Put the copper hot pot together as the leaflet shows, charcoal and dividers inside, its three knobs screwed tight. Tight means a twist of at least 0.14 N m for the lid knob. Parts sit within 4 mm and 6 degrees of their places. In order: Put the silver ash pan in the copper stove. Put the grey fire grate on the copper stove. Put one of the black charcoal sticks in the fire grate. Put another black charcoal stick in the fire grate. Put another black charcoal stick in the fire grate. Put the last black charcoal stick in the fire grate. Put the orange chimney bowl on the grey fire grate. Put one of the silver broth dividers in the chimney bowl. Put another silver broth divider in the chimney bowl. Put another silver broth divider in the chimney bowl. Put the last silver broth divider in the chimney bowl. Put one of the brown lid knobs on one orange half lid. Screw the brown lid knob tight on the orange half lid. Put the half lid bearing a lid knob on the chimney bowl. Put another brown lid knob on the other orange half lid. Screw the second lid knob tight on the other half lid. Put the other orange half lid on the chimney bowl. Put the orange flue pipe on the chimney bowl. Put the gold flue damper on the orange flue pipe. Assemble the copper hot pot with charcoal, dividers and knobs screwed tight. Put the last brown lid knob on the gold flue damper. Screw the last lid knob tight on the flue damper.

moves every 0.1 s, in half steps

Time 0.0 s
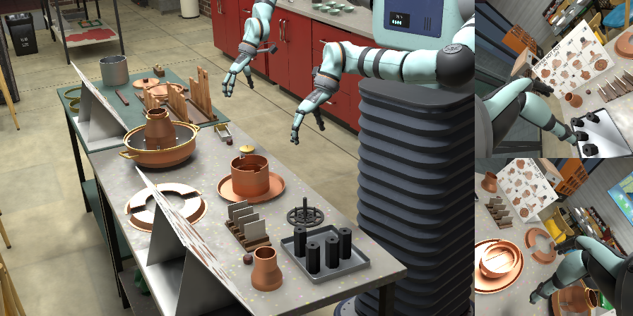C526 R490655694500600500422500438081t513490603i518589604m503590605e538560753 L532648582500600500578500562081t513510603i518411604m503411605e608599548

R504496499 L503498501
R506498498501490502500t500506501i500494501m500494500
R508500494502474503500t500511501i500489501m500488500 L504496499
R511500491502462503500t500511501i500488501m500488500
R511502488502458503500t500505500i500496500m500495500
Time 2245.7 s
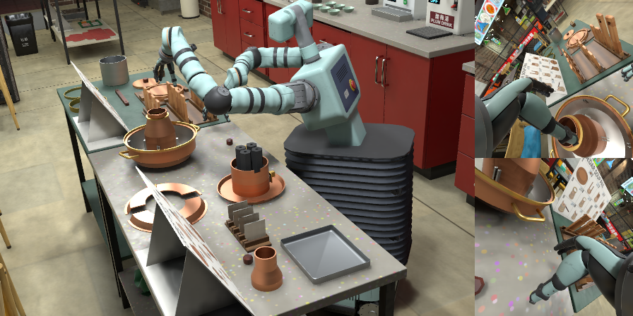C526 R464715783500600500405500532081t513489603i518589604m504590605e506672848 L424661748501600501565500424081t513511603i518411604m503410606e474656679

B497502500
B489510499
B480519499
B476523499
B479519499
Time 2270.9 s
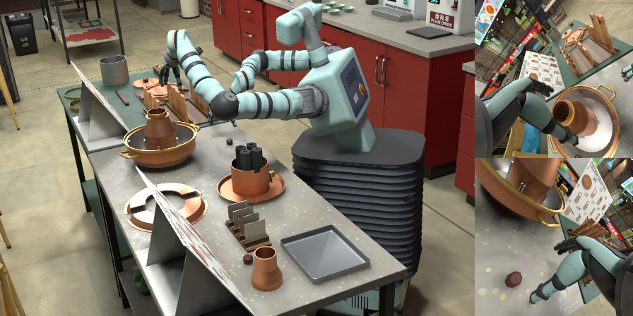C526 R470715771500600500406500533081t513489603i518589604m504590605e513673835 L430661735501600500564500423081t513511603i518411604m503410606e479656666

hold
hold
hold
hold
B504496500
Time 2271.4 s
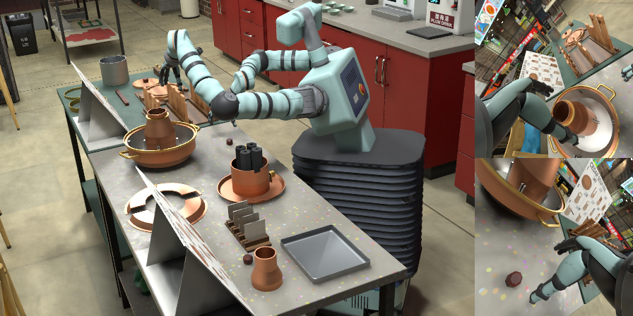C526 R470715771500600500406500533081t513489603i518589604m504590605e513673835 L430661735501600501564500423081t513511603i518411604m503410606e479656666

B514486501
B522478502
B524476502
B519481501
hold
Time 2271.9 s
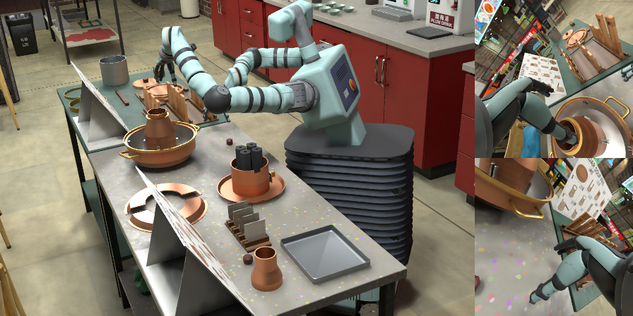C526 R463715785501600499405501532081t513489603i518589604m504590605e507673848 L424661750501600500564499423081t513511603i518411604m503410606e474656679

hold
hold
hold
hold
hold
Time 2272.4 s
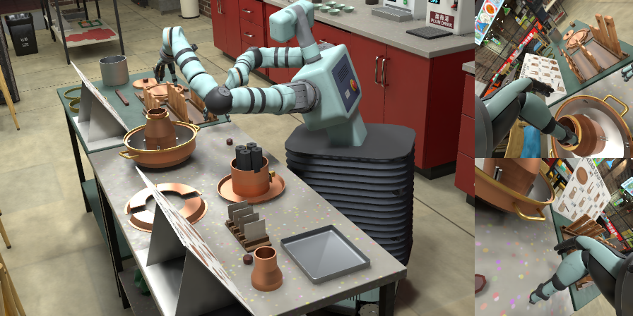C526 R464715783500600500405500532081t513489603i518589604m504590605e507673848 L425661748501600500564500423081t513511603i518411604m503410606e474656679

hold
hold
hold
hold
hold
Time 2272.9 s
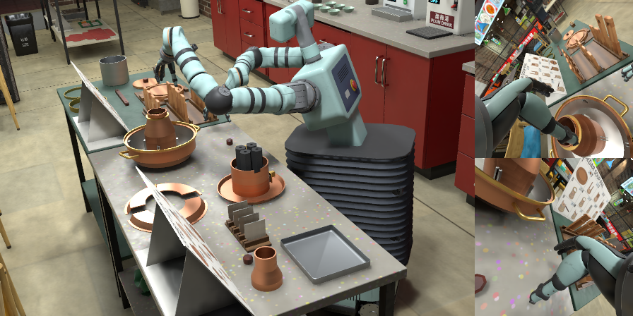C526 R464715783500600500405500532081t513489603i518589604m504590605e507672848 L425661748501600501564500423081t513511603i518411604m503410606e474656679

hold
hold
hold
hold
hold
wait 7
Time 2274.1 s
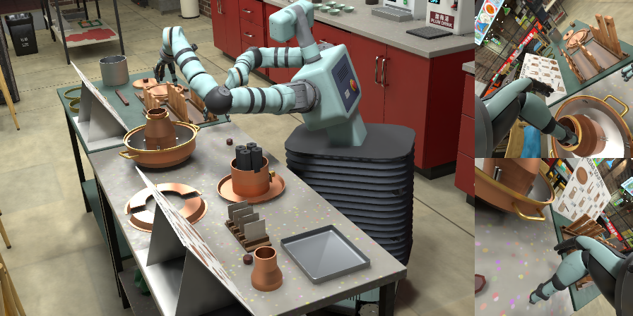C526 R464715783500600500405500532081t513489603i518589604m504590605e507672848 L425661748501600501564500423081t513511603i518411604m503410606e474656679

B499501500
B492508500
B483517500
B477523499
B477523500
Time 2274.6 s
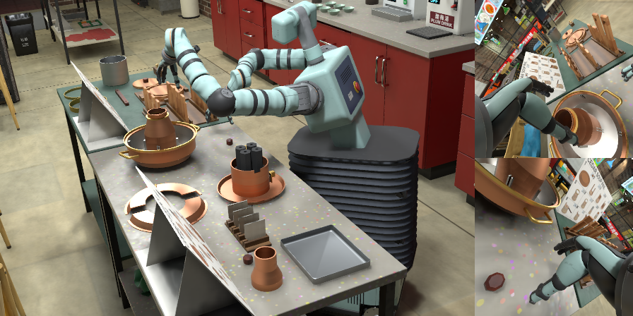C526 R468715775500600500405500532081t513489603i518589604m504590605e510672839 L428660740500600500564500423081t513511603i518411604m503410606e478656670

B485515500
hold
hold
hold
hold
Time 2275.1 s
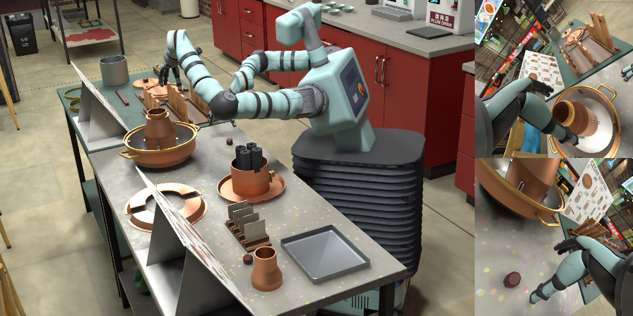C526 R469715771500600499405501533081t513489603i518589604m504590605e513673835 L430661736501600500564499423081t513511603i518411604m503410606e479656666

hold
hold
hold
hold
hold
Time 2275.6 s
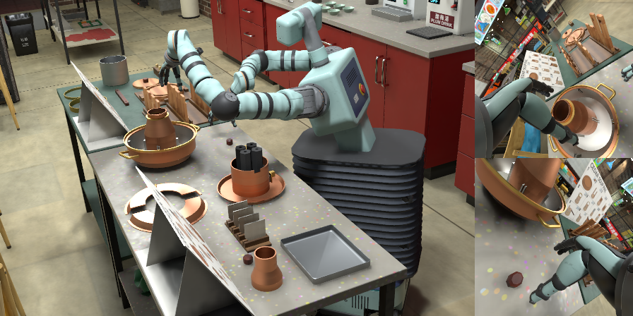C526 R470715770500600500405500532081t513489603i518589604m504590605e512673835 L430661735501600500564500423081t513511603i518411604m503410606e480656666

hold
hold
hold
hold
B505495500
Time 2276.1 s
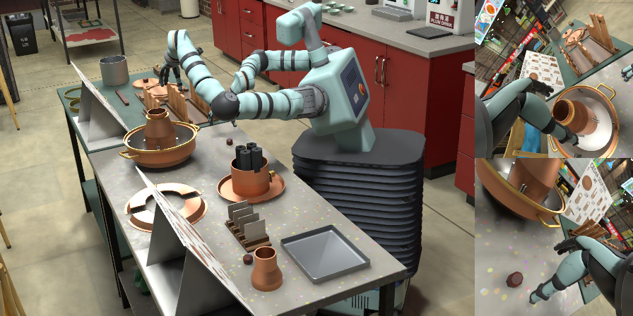C526 R470715770500600500405500532081t513489603i518589604m504590605e512673835 L430661734501600501564500423081t513511603i518411604m503410606e480656666

B516486501
B524479502
B526477501
B520482501
hold
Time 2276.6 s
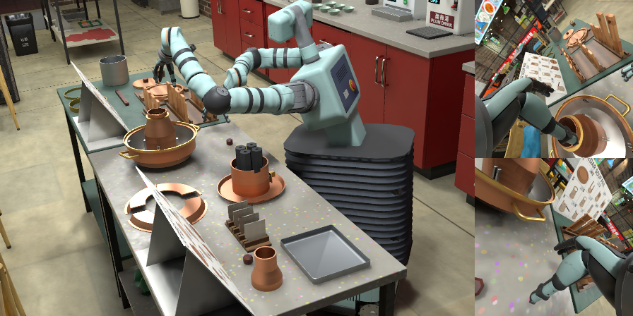C526 R462716784501600499405501532081t513489603i518589604m504590605e506673848 L423661749501600500565499424081t513511603i518411604m503410606e474656679

hold
hold
hold
hold
hold
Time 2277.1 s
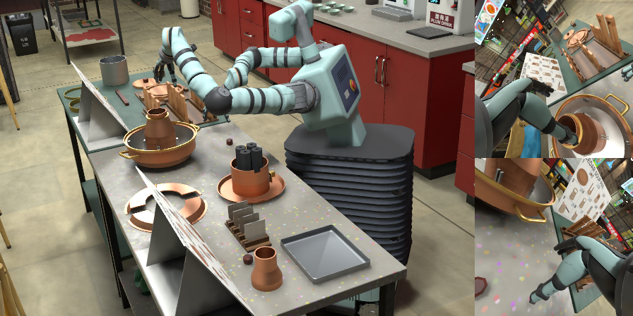C526 R463715783500600500405500532081t513489603i518589604m504590605e506673848 L424661747501600501565500424081t513511603i518411604m503410606e474656679

hold
hold
hold
hold
hold
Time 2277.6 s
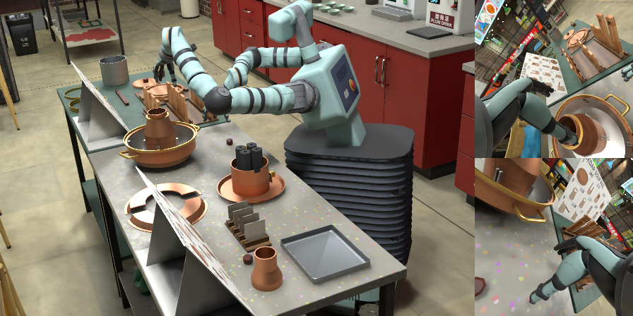C526 R463715783500600500405500532081t513489603i518589604m504590605e506672848 L424661747501600501565500424081t513511603i518411604m503410606e474656678

hold
hold
hold
hold
hold
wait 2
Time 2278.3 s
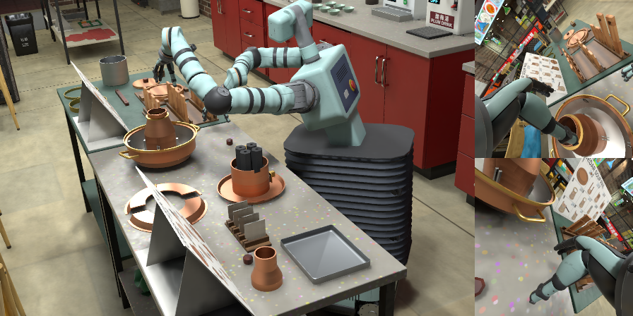C526 R463715783500600500405500532081t513489603i518589604m504590605e506673848 L424661747501600501565500424081t513511603i518411604m503410606e474656678

hold
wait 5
B494506500
B484515500
B476523499
B475524499
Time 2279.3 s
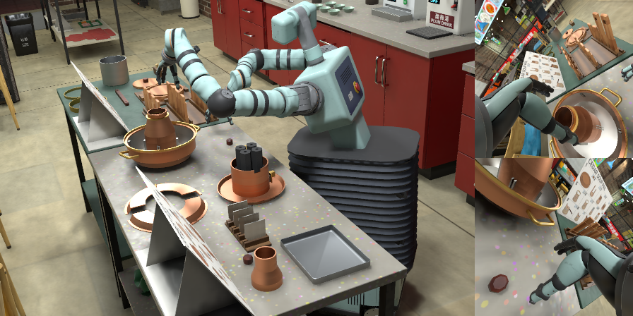C526 R468714773500600500405500532081t513489603i518589604m504590605e509672840 L429660738500600500565500424081t513511603i518411604m503410606e477656670

B481518500
B491508500
hold
hold
hold
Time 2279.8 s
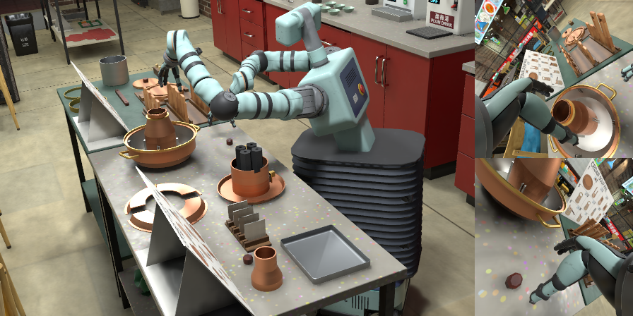C526 R469715770500600499405501532081t513489603i518589604m504590605e512673834 L430661735501600500564499424081t513511603i518411604m503410606e479657665

hold
hold
hold
hold
hold
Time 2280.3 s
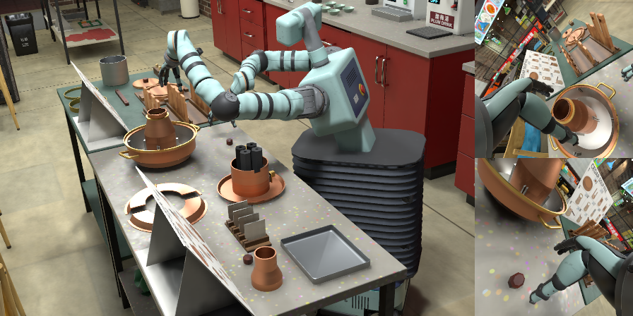C526 R470715769500600500405500532081t513489603i518589604m504590605e512673834 L430661734501600500565500424081t513511603i518411604m503410606e480656665

hold
hold
hold
hold
B502498500
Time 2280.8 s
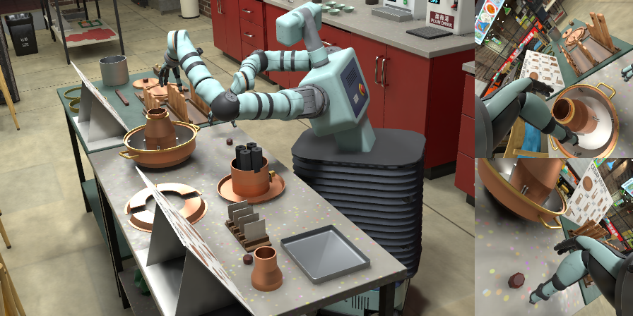C526 R470715769500600500405500532081t513489603i518589604m504590605e512672834 L430661733501600501564500424081t513511603i518411604m503410606e480656665

B509490500
B518480501
B524475501
B522477501
B513486500
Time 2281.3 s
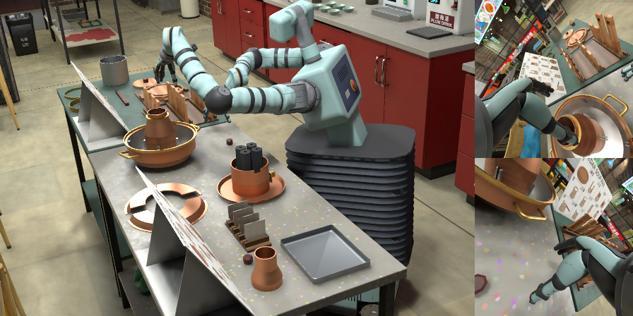C526 R464716784501600499405501532081t513489603i518589604m504590605e507673847 L424661749501600500565499424081t513511603i518411604m503410606e475656677

hold
hold
hold
hold
hold
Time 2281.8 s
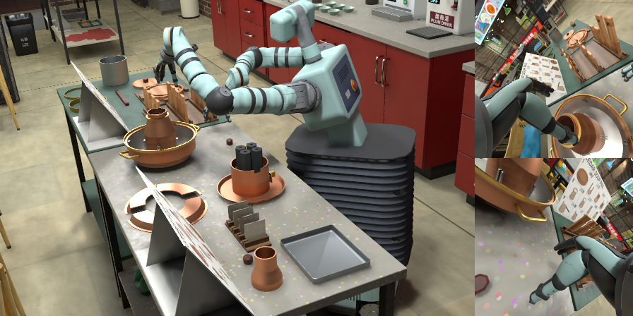C526 R464715783500600500405500532081t513489603i518589604m504590605e507673847 L425661747501600501565500424081t513511603i518411604m503410606e475656678

hold
hold
hold
hold
hold
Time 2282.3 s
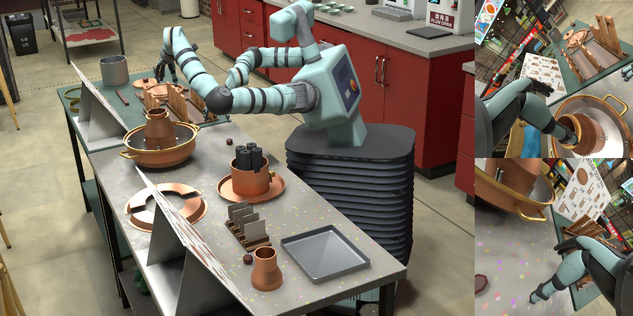C526 R464715783500600500405500532081t513489603i518589604m504590605e507672848 L425661747501600501565500424081t513511603i518411604m503410606e475656678

hold
hold
hold
hold
hold
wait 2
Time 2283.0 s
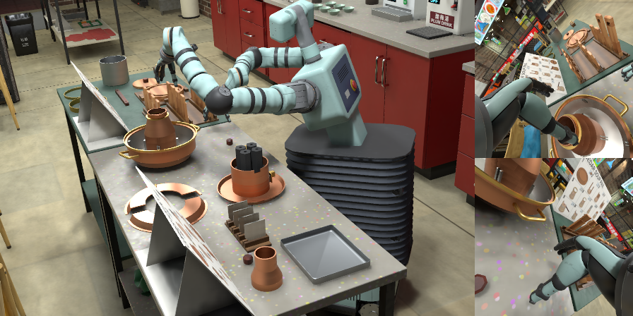C526 R464715783500600500405500532081t513489603i518589604m504590605e507672848 L425661747501600501565500424081t513511603i518411604m503410606e475656678

hold
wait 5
B498502500
B491509499
B481519499
B476524499
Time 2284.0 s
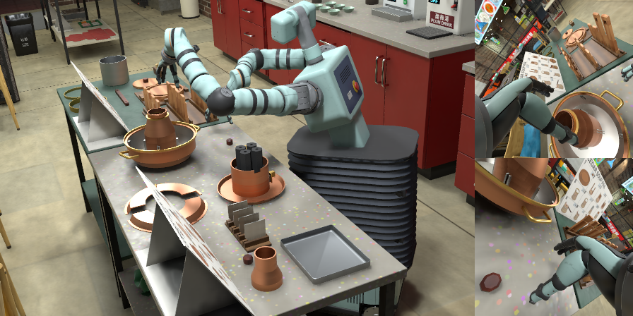C526 R466715779500600499405501532081t513489603i518589604m504590605e509672842 L427661743501600500564499424081t513511603i518411604m503410606e477656673

B478522499
B487513500
hold
hold
hold
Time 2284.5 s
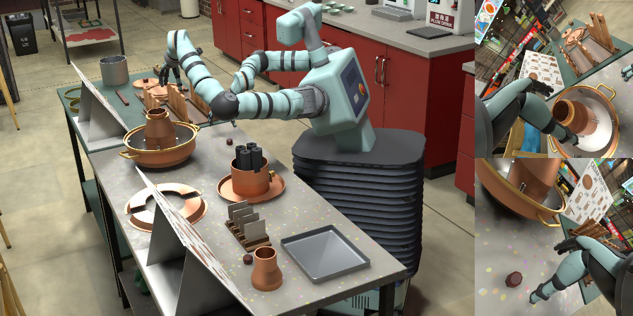C526 R469715771500600499405501532081t513489603i518589604m504590605e513673835 L430661736501600500564499423081t513511603i518411604m503410606e479657666

hold
hold
hold
hold
hold
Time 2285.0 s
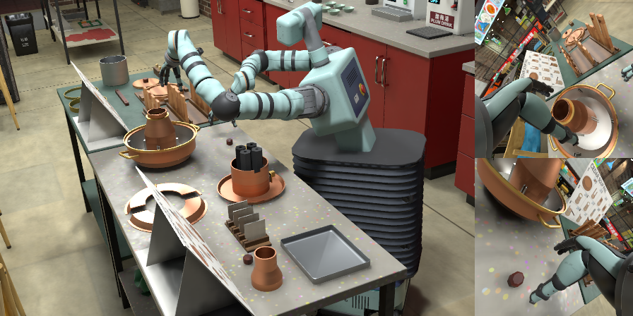C526 R470715770500600500405500532081t513489603i518589604m504590605e512673834 L430661734501600501564500424081t513511603i518411604m503410606e480656665

hold
hold
hold
hold
hold
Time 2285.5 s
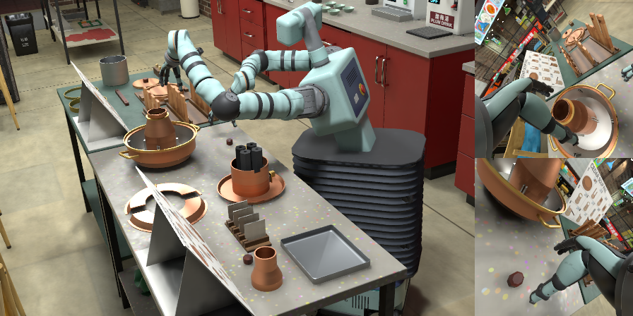C526 R470715770500600500405500532081t513489603i518589604m504590605e512672834 L431661734501600501564500424081t513511603i518411604m503410606e480656665

B505495500
B515485499
B523478499
B524476499
B518481499
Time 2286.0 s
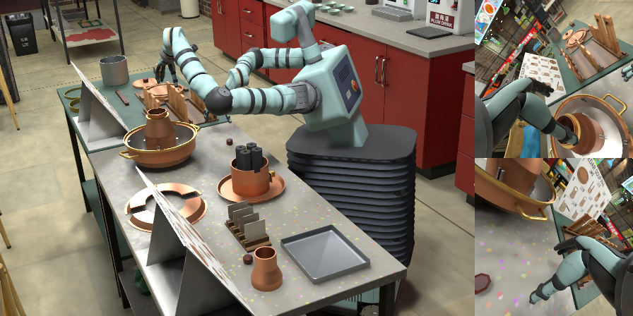C526 R464715784501600499406501533081t513489603i518589604m504590605e508673846 L424661749501600500564499423081t513511603i518411604m503410606e475656677

hold
hold
hold
hold
hold
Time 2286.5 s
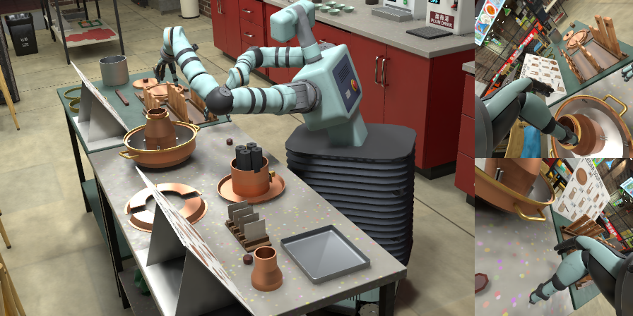C526 R465715783500600500405500533081t513489603i518589604m504590605e507672848 L425661747501600501564500423081t513511603i518411604m503410606e474656679

hold
hold
hold
hold
hold
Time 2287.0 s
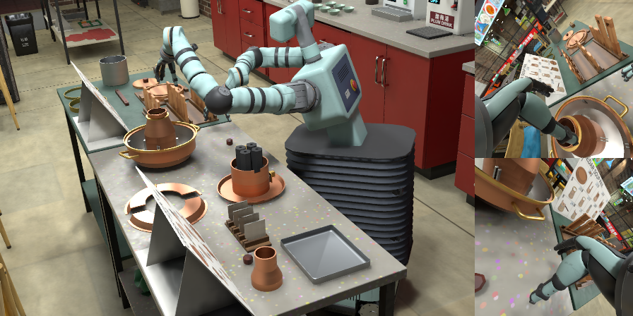C526 R465715783500600500405500533081t513489603i518589604m504590605e507672848 L425661748500600501564500423081t513511603i518411604m503410606e474656679

hold
hold
hold
hold
hold
hold
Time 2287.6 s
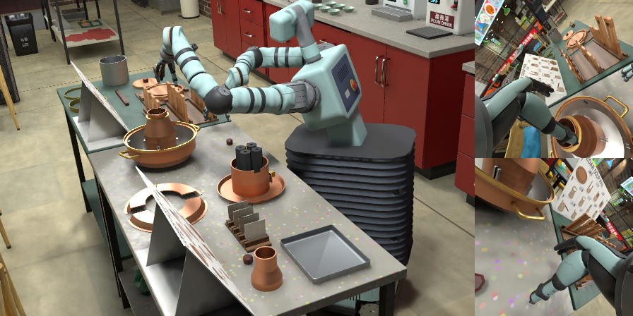C526 R465715784500600500405500533081t513489603i518589604m504590605e507672848 L425661748501600501564500423081t513511603i518411604m503410606e474656679

hold
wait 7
B498502500
B491510500
B481519501
B476524501
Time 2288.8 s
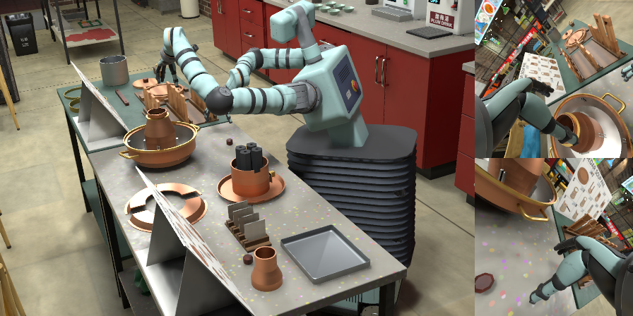C526 R466715779500600499405501533081t513489603i518589604m504590605e509672842 L427661744501600500564499423081t513511603i518411604m503410606e477656673

B479522501
B488513501
hold
hold
hold
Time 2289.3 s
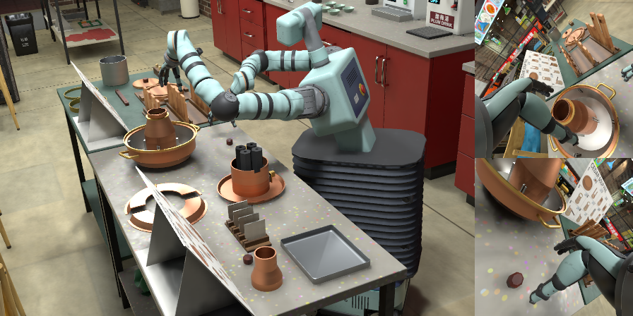C526 R469715771500600500405501532081t513489603i518589604m504590605e512673835 L430661735501600500564500423081t513511603i518411604m503410606e479657666

hold
hold
hold
hold
hold
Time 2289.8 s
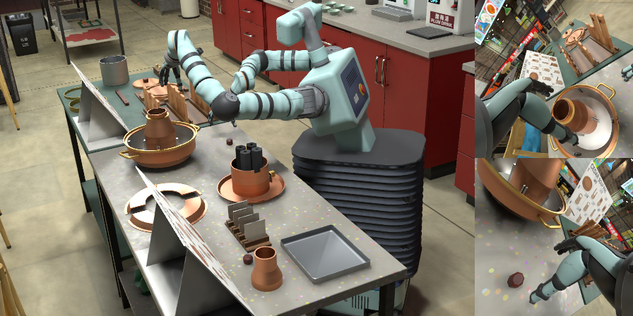C526 R470715770500600500405500532081t513489603i518589604m504590605e512673834 L430661734501600501564500424081t513511603i518411604m503410606e480656665

hold
hold
hold
hold
hold
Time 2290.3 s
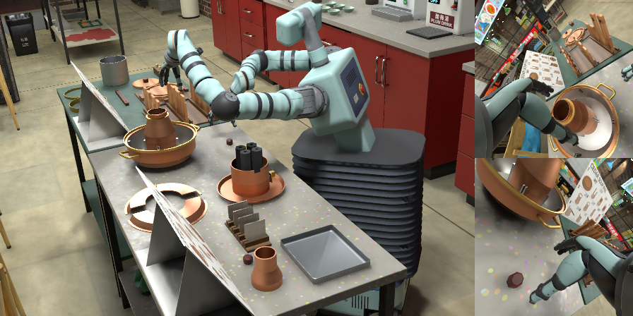C526 R470715770500600500405500532081t513489603i518589604m504590605e512672834 L430661734501600501564500424081t513511603i518411604m503410606e480656665

B506494500
B516484500
B524478500
B524478500
B516484500
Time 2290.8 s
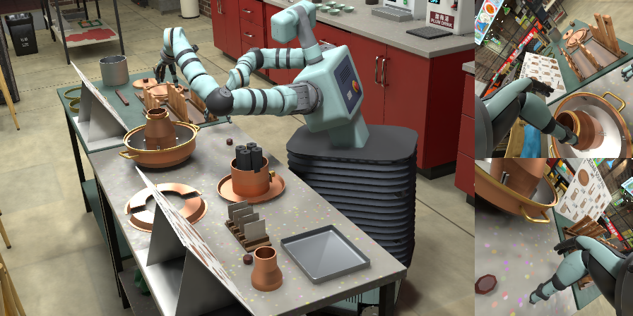C526 R464715782500600499405501532081t513489603i518589604m504590605e507673846 L425661747501600500564499423081t513511603i518411604m503410606e474656677

hold
hold
hold
hold
hold
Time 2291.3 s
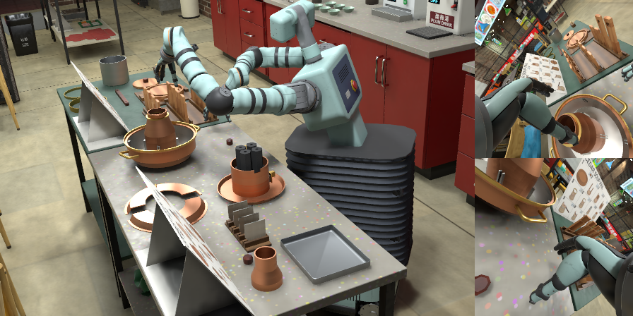C526 R465714782500600500405500532081t513489603i518589604m504590605e507672847 L425660746500600501565500424081t513511603i518411604m503410606e474656678

hold
hold
hold
hold
hold
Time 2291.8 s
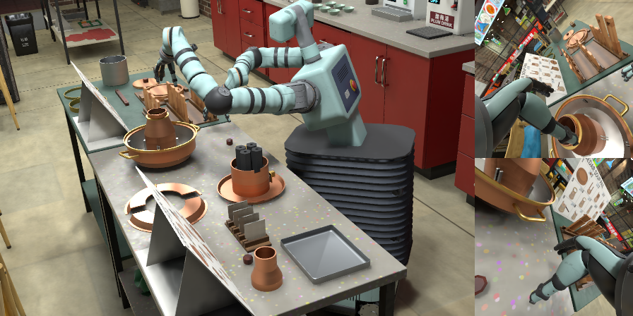C526 R464715782500600500405500532081t513489603i518589604m504590605e507672847 L425660747500600501564500424081t513511603i518411604m503410606e474656678

hold
hold
hold
hold
hold
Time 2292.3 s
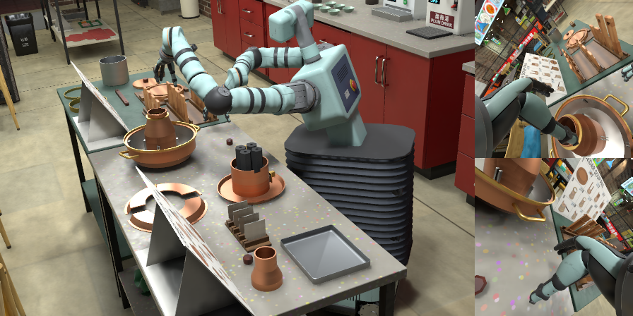C526 R464715783500600500405500532081t513489603i518589604m504590605e507672847 L425661747501600501564500424081t513511603i518411604m503410606e474656678

hold
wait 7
B498502500
B491510500
B482520501
B477525501
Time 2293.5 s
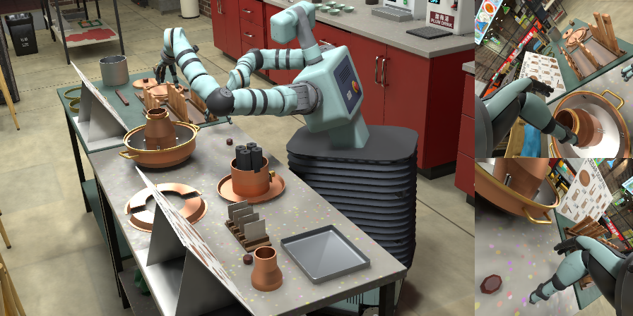C526 R467715776500600499405500532081t513489603i518589604m504590605e508672841 L427661740501600500565500424081t513511603i518411604m503410606e477656672

B479523501
B487514500
hold
hold
hold
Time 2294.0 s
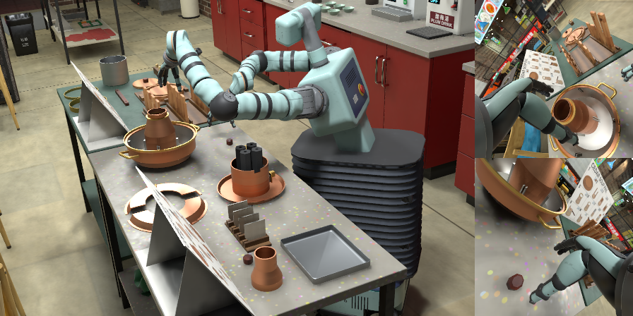C526 R469715770500600499405501532081t513489603i518589604m504590605e512673834 L429661735501600500564499424081t513511603i518411604m503410606e479656665

hold
hold
hold
hold
hold
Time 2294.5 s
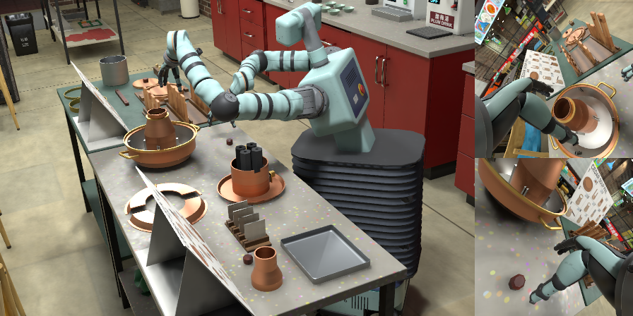C526 R469715769500600500405500532081t513489603i518589604m504590605e511673833 L430661733501600501565500424081t513511603i518411604m503410606e479656664

hold
hold
hold
hold
hold
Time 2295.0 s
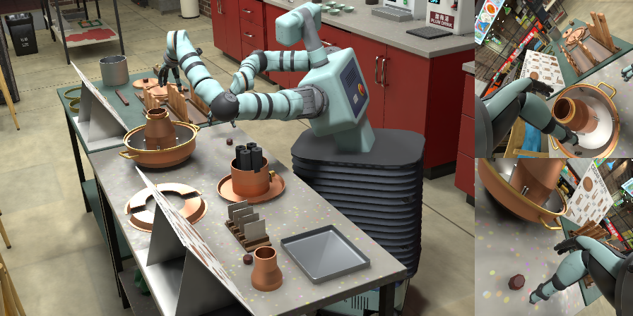C526 R469715769500600500405500532081t513489603i518589604m504590605e511672833 L430661733501600501565500424081t513511603i518411604m503410606e479656664

hold
B501498500
B508491500
B518481500
B524474500
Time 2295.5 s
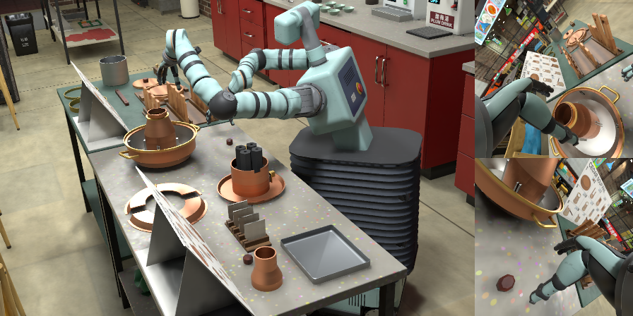C526 R467714775500600500405500532081t513489603i518589604m504590605e510673839 L427660739500600501565501424081t513511603i518411604m503410606e477656670

B523474499
B516483499
hold
hold
hold
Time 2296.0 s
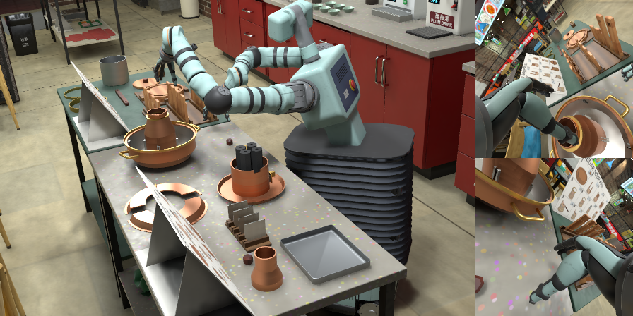C526 R464714784500600500405500532081t513489603i518589604m504590605e506672848 L425660748500600501564500424081t513511603i518411604m503410606e474656679

hold
hold
hold
hold
hold
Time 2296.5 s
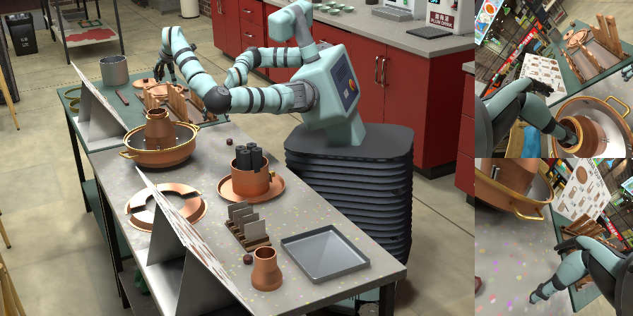C526 R464715784500600500405500532081t513489603i518589604m504590605e506672848 L424661748501600501564500424081t513511603i518411604m503410606e474656679

hold
hold
hold
hold
hold
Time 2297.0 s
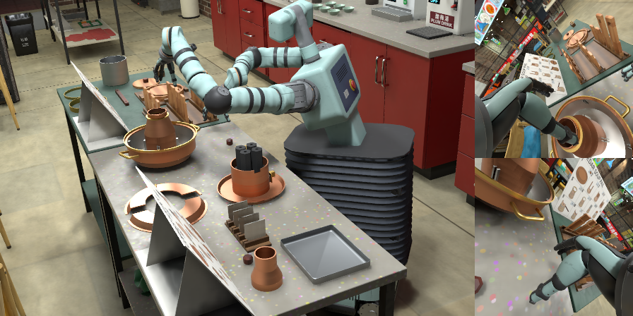C526 R464715784500600500405500532081t513489603i518589604m504590605e506673848 L424661748501600500564500424081t513511603i518411604m503410606e474656679

hold
hold
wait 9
B498502500
B491510500
B482521500
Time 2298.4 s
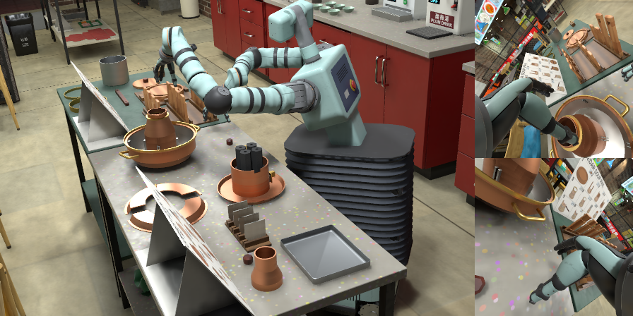C526 R464715782500600499405501532081t513489603i518589604m504590605e507672846 L425661747501600500564499424081t513511603i518411604m503410606e475656677

B477527500
B478524500
B486515500
hold
hold
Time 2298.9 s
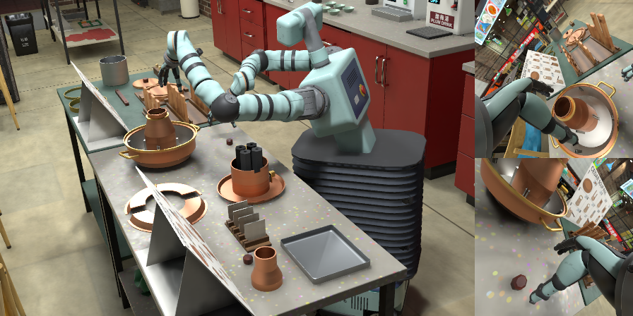C526 R469714768500600500405500532081t513489603i518589604m504590605e511673834 L430660732500600501564501424081t513511603i518411604m503410606e478656665

hold
hold
hold
hold
hold
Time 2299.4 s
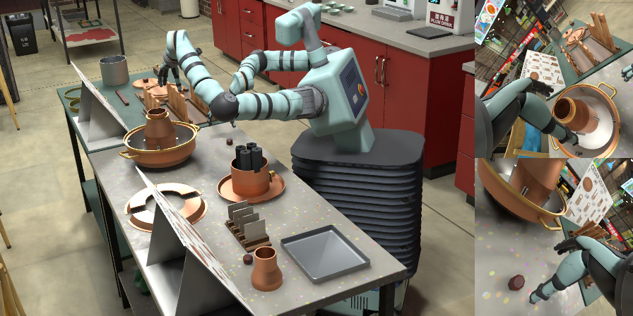C526 R469714768500600500405500532081t513489603i518589604m504590605e511672834 L430660733500600501564500424081t513511603i518411604m503410606e479656664

hold
hold
hold
hold
hold
